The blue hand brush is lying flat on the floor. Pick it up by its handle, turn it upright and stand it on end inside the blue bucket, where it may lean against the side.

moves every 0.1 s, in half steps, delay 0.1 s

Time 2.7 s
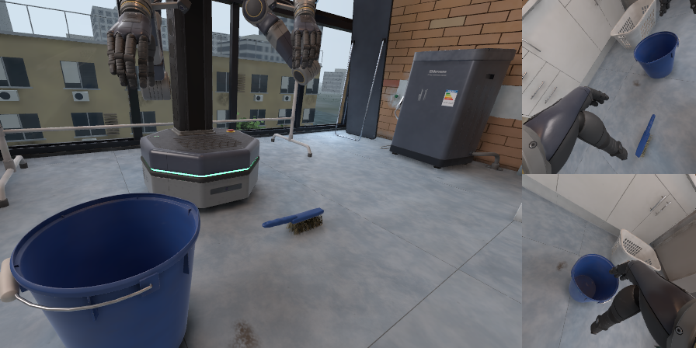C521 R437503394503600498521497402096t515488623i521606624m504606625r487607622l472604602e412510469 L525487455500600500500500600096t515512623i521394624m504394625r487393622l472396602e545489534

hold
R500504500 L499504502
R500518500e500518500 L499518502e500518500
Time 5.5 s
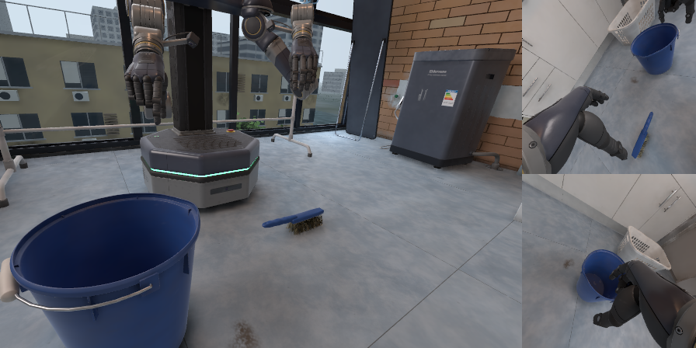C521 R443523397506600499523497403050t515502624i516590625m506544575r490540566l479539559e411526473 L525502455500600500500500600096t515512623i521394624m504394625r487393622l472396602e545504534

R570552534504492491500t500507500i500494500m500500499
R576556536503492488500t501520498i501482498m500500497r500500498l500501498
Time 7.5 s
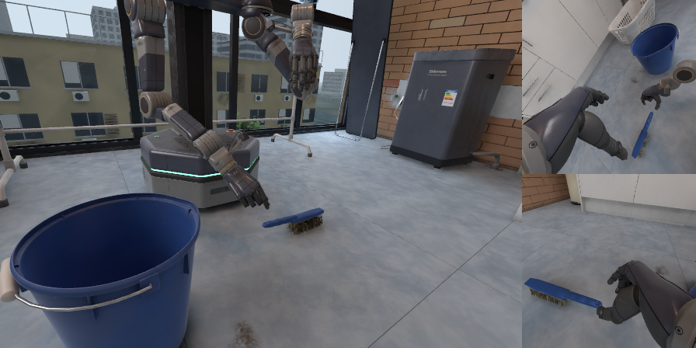C521 R504588426546584530555500416031t515515625i515579625m506543574r490540566l479539559e407527480 L525502455500600500500500600096t515512623i521394624m504394625r487393622l472396602e545504534

R500498500
Rt500502500i500499500
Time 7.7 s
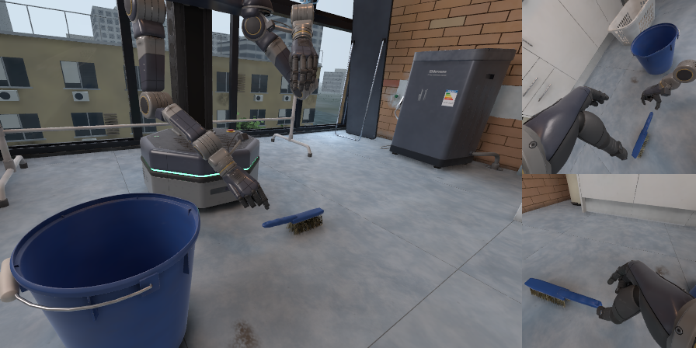C521 R504589426546584530555500417031t515515625i515579625m506543574r490540566l479539559e407527480 L525502455500600500500500600096t515512623i521394624m504394625r487393622l472396602e545504534

R504512501i500498500
R511534504
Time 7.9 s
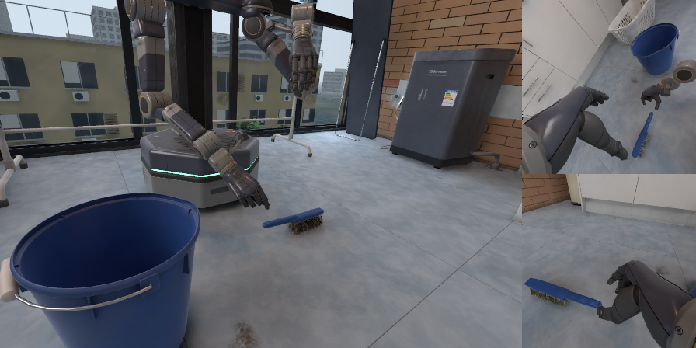C521 R504589426546584530555500417031t515515625i515579625m506543574r490540566l479539559e407527480 L525502455500600500500500600096t515512623i521394624m504394625r487393622l472396602e545504534

R520554510
R523568513
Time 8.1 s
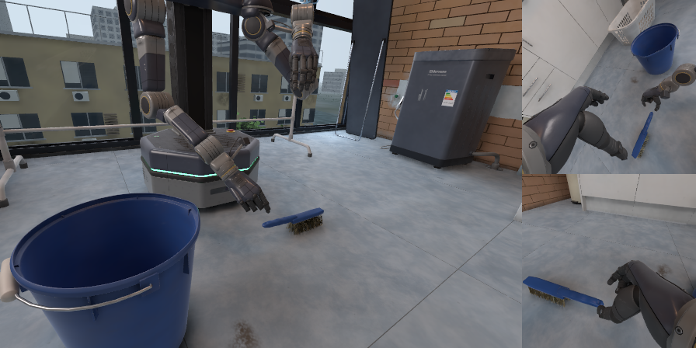C521 R506594426546584530555500417029t515516625i515577625m506543574r490540566l479539559e409527479 L525502455500600500500500600096t515512623i521394624m504394625r487393622l472396602e545504534

R522570515
R517560511t500501500i500499500
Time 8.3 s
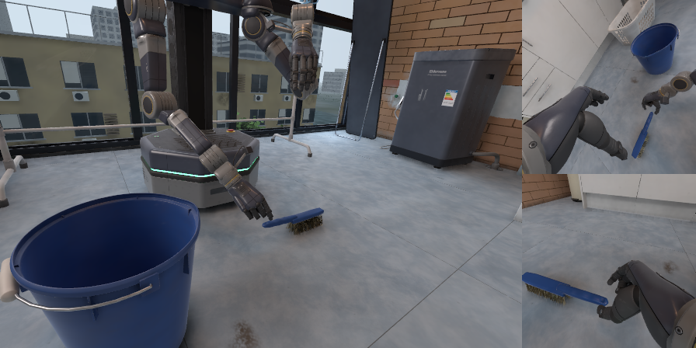C521 R508600428546584530555500417029t515516625i515577625m506543574r490540566l479539559e412526475 L525502455500600500500500600096t515512623i521394624m504394625r487393622l472396602e545504534

R512544507t500502500i500498500
R507532505t501512498i501488498m500500498r500500498l500500499
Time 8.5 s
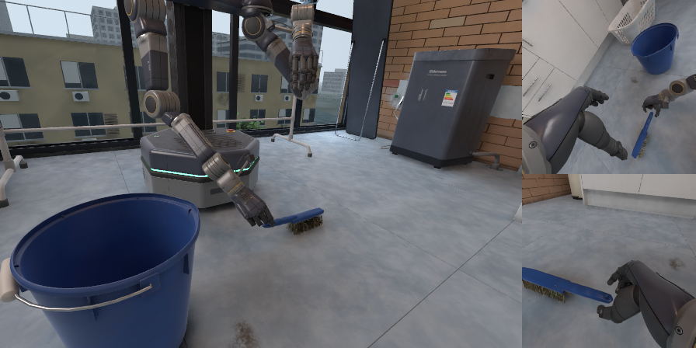C521 R510608429546584530555500417028t515517625i515577625m506543574r490540566l479539559e415525471 L525502455500600500500500600096t515512623i521394624m504394625r487393622l472396602e545504534

R505518504499500502500t500504500i500496500m501500500r500500499l500500501
R502506501t501511498i501490498m500500499l501500500
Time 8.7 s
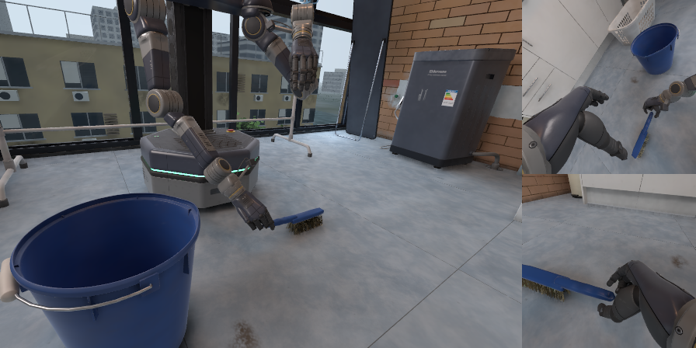C521 R511611430545584530555500417019t515523624i516571625m506543573r490540565l478539559e419524469 L525502455500600500500500600096t515512623i521394624m504394625r487393622l472396602e545504534

Rt501521495i502481495m500500497r500501498l501500498
Rt499498500i499502500m500500501r500500501l501500500
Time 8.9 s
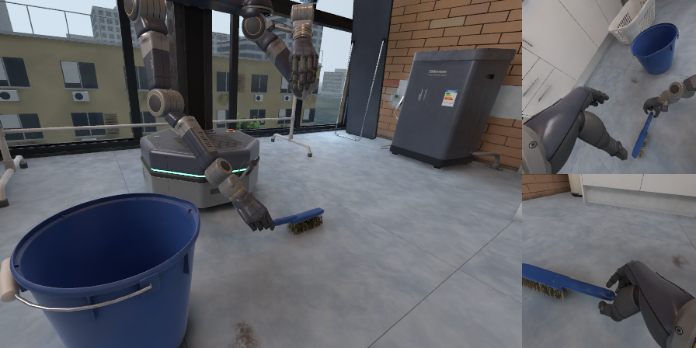C521 R511611430545584530555500417017t515524624i516570625m507543574r490540565l478539559e420524469 L525502455500600500500500600096t515512623i521394624m504394625r487393622l472396602e545504534

Rt499494502i498506502l500500501
Rt501508498i501492498m500500501r500500501l500500501
